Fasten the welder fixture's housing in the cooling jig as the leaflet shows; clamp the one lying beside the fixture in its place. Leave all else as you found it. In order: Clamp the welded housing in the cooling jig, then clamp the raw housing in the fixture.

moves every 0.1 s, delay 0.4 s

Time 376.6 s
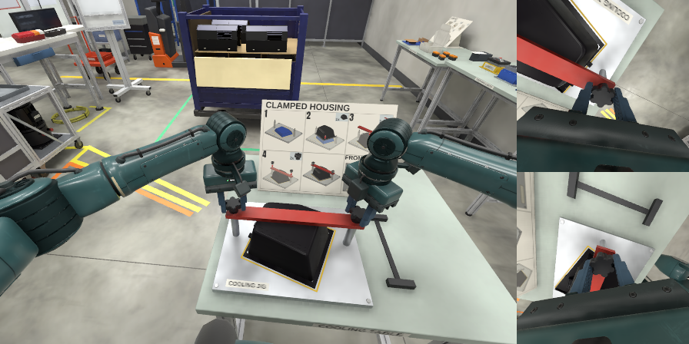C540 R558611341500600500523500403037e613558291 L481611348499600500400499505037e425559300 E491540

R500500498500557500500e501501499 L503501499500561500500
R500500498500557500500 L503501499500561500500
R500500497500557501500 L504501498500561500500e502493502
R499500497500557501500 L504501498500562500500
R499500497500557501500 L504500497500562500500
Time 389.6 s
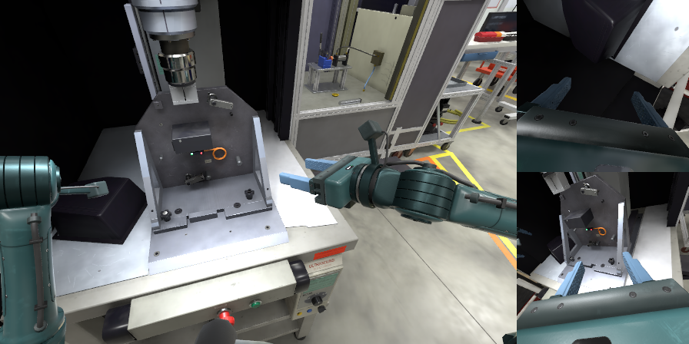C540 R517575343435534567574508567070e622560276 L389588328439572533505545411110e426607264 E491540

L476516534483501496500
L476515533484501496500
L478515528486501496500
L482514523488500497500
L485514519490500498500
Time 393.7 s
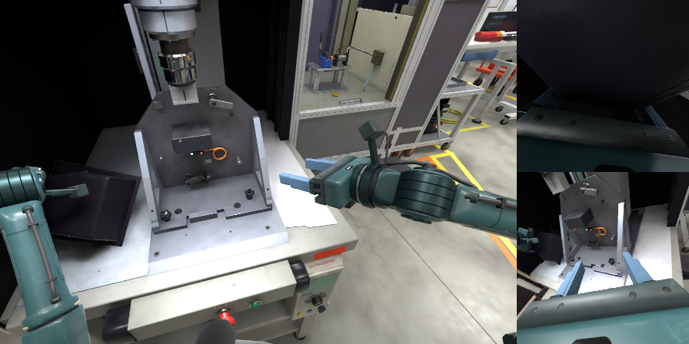C540 R517575343435535567573508567070e622560276 L369598338436560547500562421107e436611259 E491540

L513466496515501496500
L526463502511500495500
L539466507507499496500e516494517
L545473508504498498500e510496511
L548479507503497500500e504498505
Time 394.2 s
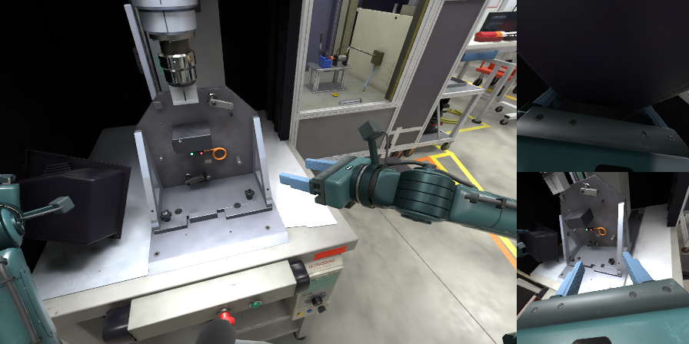C540 R517575343435534567573508567070e622560276 L371587331436540565497584445107e440615250 E491540

L550483507502497500500e502499503
L552488505503498502500e501501498
L553493502505499503500e498504492
L553501498507501504500e494508481
L551506495509502506500e496509474
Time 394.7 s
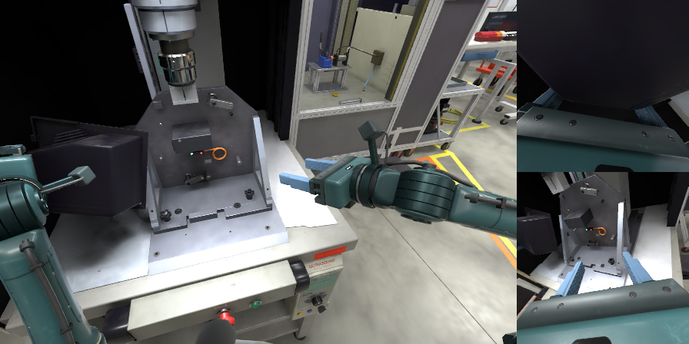C540 R517575343435535567574508567070e622560276 L393572334435536567502589454107e445612256 E491540

L551511495511502507500e494509471
L550514498512502508500e490507477
L545515507512501507500e494503489
L539515516511500506500e498499504
L533513525509499505500e504496516
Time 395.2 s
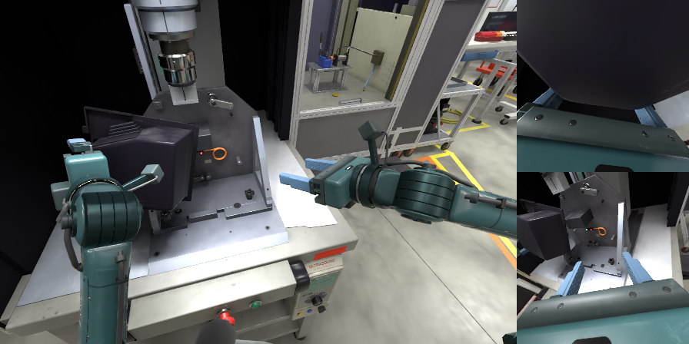C540 R517575343435535567573508567070e622560276 L421571333432522570494594466107e444616246 E491540

L527511529508498504500e509494522
L517507521505498502500
L506502509
L500500501
hold
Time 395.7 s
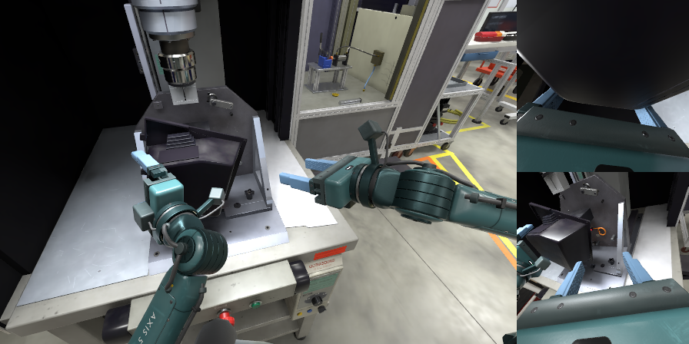C540 R517575343435535567574508567070e622560276 L442578340430499572482597484107e444615249 E491540

hold
hold
L498500508
L497500518501501500500
L496499524
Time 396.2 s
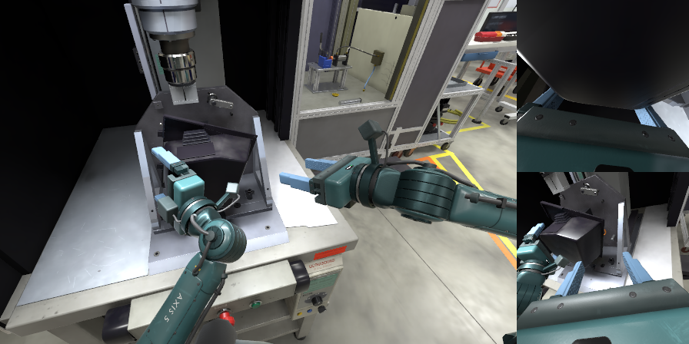C540 R517575343435535567573508567070e622560276 L445580344430496571481597487107e445614250 E491540

L495499525
L494499526
L494500525
L496500516
hold
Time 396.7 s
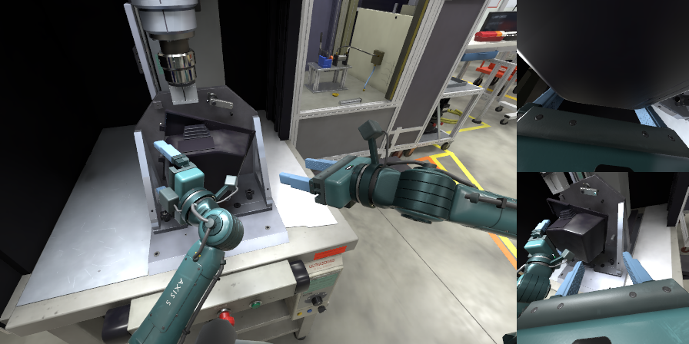C540 R517575343435535567574508567070e622560276 L443579353430495571480597488107e445612256 E491540

L501499500
hold
hold
hold
L499499505
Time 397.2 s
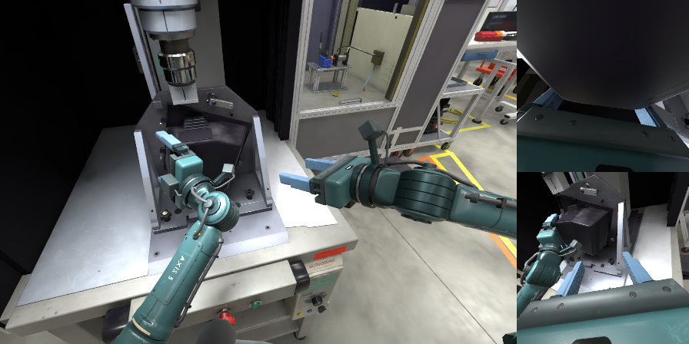C540 R517575343435535567573508567070e622560276 L442580360430495571480597488107e445610261 E491540

L497499511
L496500515
L496501516
L496501515
L496501513
L497501508
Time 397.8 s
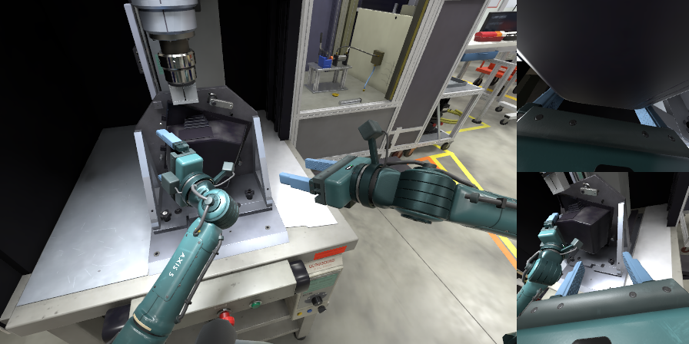C540 R517575343435535567573508567070e622560276 L441580363430495571480597487107e445609264 E491540

hold
L498504501
L498507501
L498506501
Le496499502
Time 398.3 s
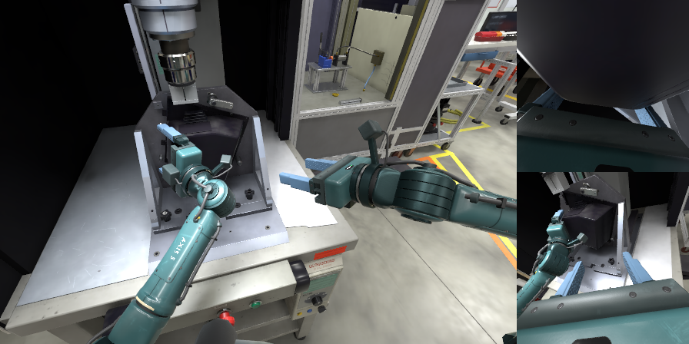C540 R517575344435534567573508567070e622560276 L439580369430495571480597488107e445607267 E491540

hold
hold
L499501501500500500510
L499500500
L498499497
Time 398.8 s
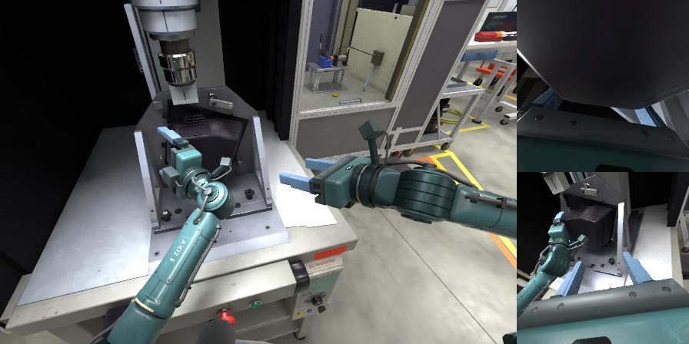C540 R517575343435534567573508567070e622560276 L439582369430495571480597488107e444607267 E491540

L498499490
L504499478
R498498502500501500500 L509499467
R490489513502506501500 L499498465498500500500
R480480525504512501500 L481498469496499499500
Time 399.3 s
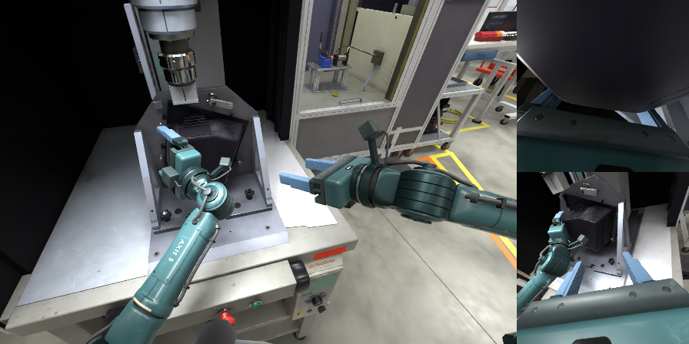C540 R517575343435535567573508567070e622560276 L438581368430495571480597488110e443608265 E491540

R475476532505515501500 L464498476494499498500
R475474533505516501500 L455498481493500498500e475505483
R476474532506516502500 L452497483493500498500e472503485
R475474531506516502500 L451498484493500498500e472502486
R475475531505516502500 L451498484493499498500e473500487
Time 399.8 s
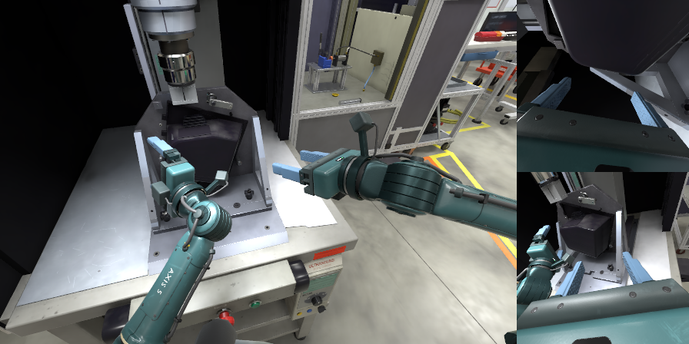C540 R512570350442531575581507559070e611569288 L435581353430499571482597484110e439614253 E491540

R477476529505515501500 L452498483493499498500e473499487
R486484518503510501500 L452497483493500497500e473497487
L456498484493500498500e474496488
L473497490496500499500
L491499496
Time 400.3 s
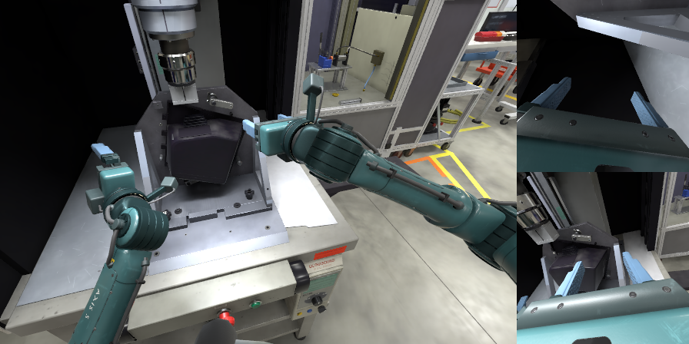C540 R499556367466522591594505534070e583575307 L410579344430511570486595471110e425614245 E491540

L499500500
hold
R499500502
R497500511
R495500520
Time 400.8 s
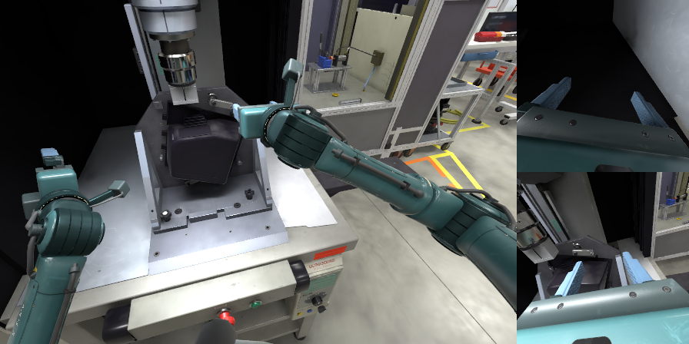C540 R497554370471520594596505528070e580574308 L395578338431518570488593464110e417613242 E491540

R494500524
R493500525
R493500525501500500500
R493500525
R493500524
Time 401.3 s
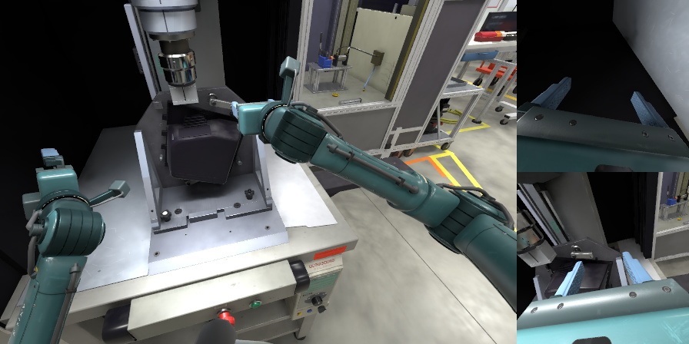C540 R496554376471520594596505528070e577573309 L395578338430518570488593464110e417613242 E491540

R494500522
R497500514
R499502505
R498511500
R495522498
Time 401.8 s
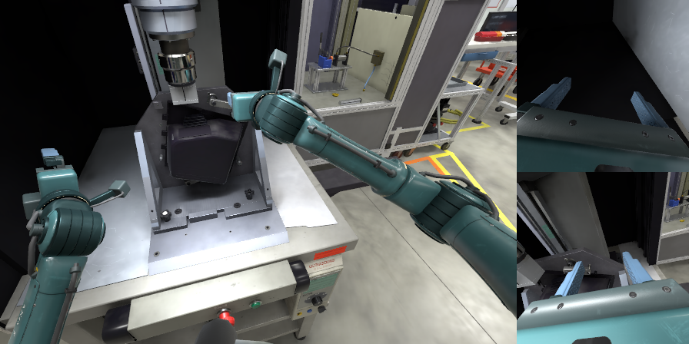C540 R492554389471520594596505528070e572571312 L395578339430518570488593464110e417613242 E491540

R489525497
R482523495
R477516493
R476510493
R480505494
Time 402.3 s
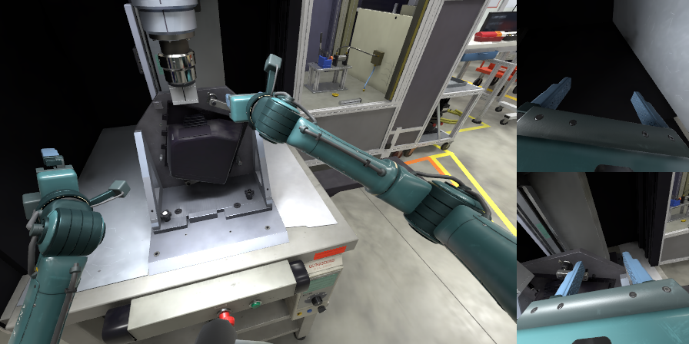C540 R490559391471519594596505528070e570574311 L395578339430518570488593464110e417613242 E491540

R485504495
R496504496
R508504493
R514504475
R516502456
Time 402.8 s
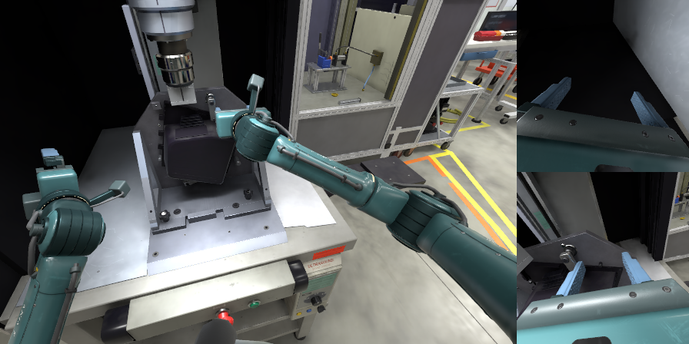C540 R483564390474519595597505526068e563576311 L395578339430518570488593464110e416613242 E491540

R515501448
R511505450499500501500
R495517463497501503500e497520488
R478531477495502506500
R467540487494502508500
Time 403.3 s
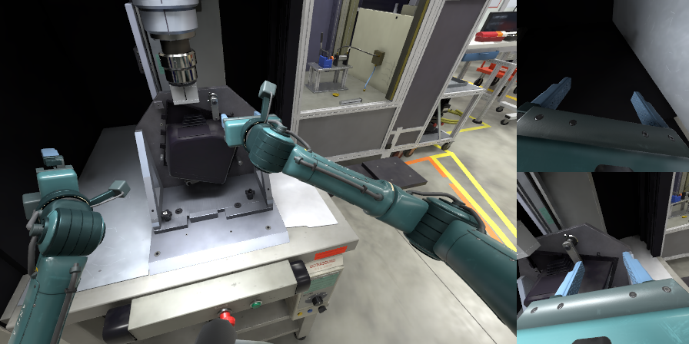C540 R490566377471519594596505529070e575580307 L395578339430518570488593464110e417613242 E491540

R464542491494502509500
R464541492494502509500
R464541492493502508500
R464541492493502508500
R464542492494502509500
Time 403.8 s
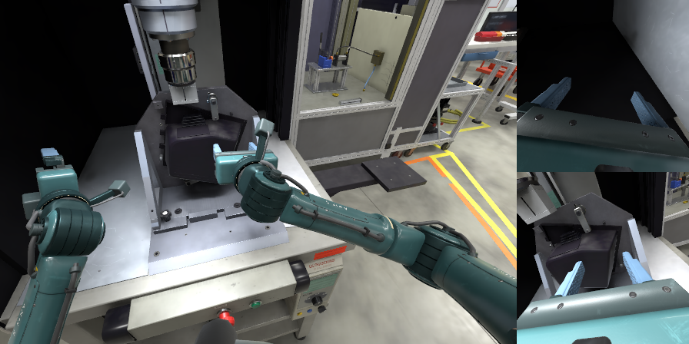C540 R482579362471523593595516526070e566591301 L395578338430518570488593464110e417613242 E491540

R464541492494502509500
R466538493494502508500
R479524496496501505500
R492510498
hold
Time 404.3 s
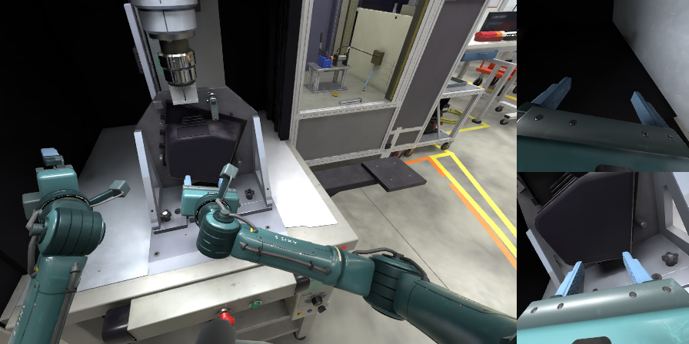C540 R462601358471529591592533519070e549600293 L395578339430518569488593464110e417613242 E491540

hold
hold
hold
R501499500
R501499500
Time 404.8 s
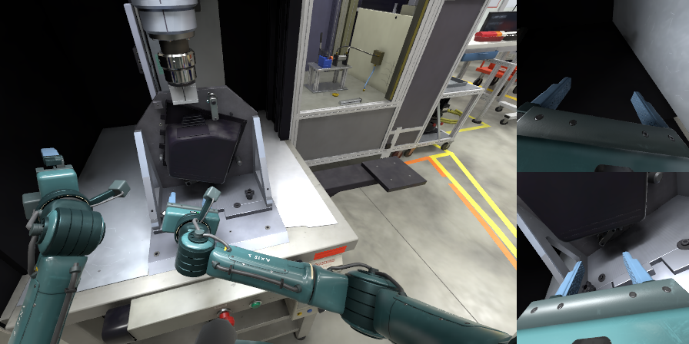C540 R455610357470531590590540516070e543602290 L395578339430518570488593464110e417613242 E491540

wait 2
R498503510
R496505520
R494507525
R494507524
R494506523
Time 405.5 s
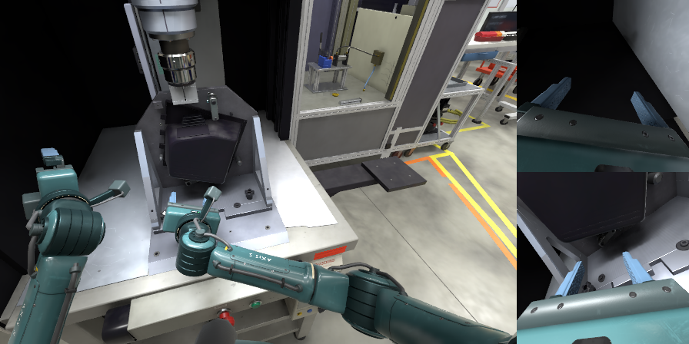C540 R455610357470531590590540516070e543601291 L395578339430518570488593464110e417613242 E491540

R494506522
R495504519
R496502515
R497501512
R496502511
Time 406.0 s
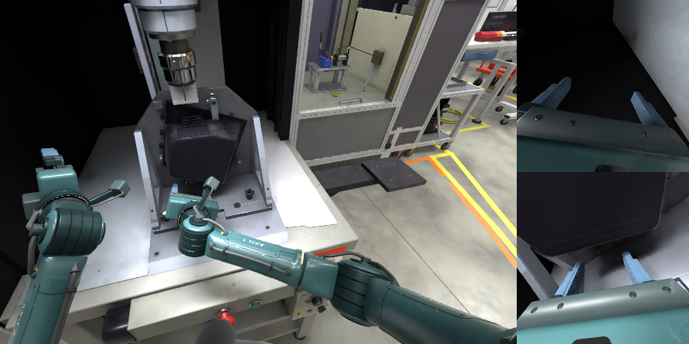C540 R452613370470531590590540516070e538597294 L395578339430518570488593464110e417613242 E491540

R497502512
R497501512
R498500507
R499499502501500500500
R499492500506500501500
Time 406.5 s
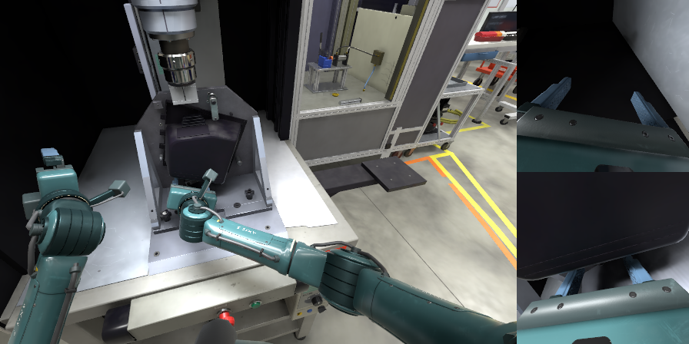C540 R450615377470532590590540516070e534593296 L395578339430518570488593464110e417613242 E491540

R498486499511499501500
R496486497513497498500
R495489496512495494500
R493491496510495491500
R489491495509495490500
